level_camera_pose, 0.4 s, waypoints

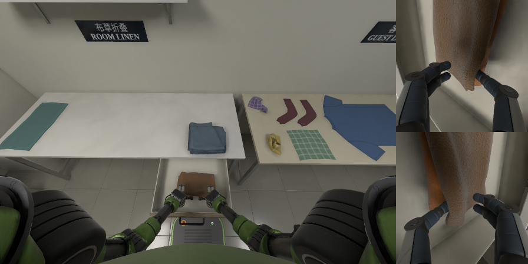R 88 1085 230, 0 78 63, 1 -63 78, 41, tips 0 -30 145, 12 29 147, -12 29 147. L -113 1085 233, 1 78 62, 0 62 -78, 41, tips 0 30 146, 12 -28 147, -12 -29 147. Base. Head 0 55. Camera 1802, 0 82 57, 100 0 0
R522771308500578563501437578041t500500500i500500500m500500500 L472771308501578562500562422041t500500500i500500500m500500500 B500500500 E500500

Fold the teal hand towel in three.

R522756303501578563501437578050t500496500i500504500m500504500 L472756303501578563500563422049t500504500i500496500m500497500 E499500
